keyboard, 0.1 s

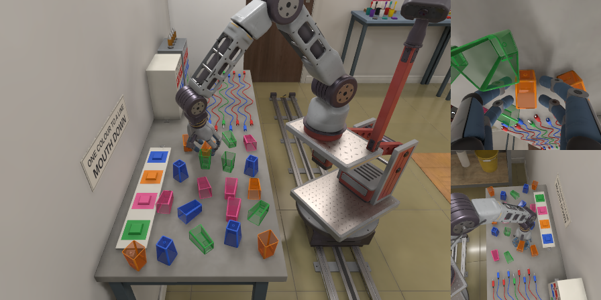R -72 648 861, 13 94 32, -93 0 38, 45, tips 18 -30 147, 18 30 147, -18 30 147, -18 -30 147. Base. Camera 680, 0 61 79, 100 0 0

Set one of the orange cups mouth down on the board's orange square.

> x5 thumb 0 3 0 index 0 -4 0 middle 0 -4 0 ring 0 4 0
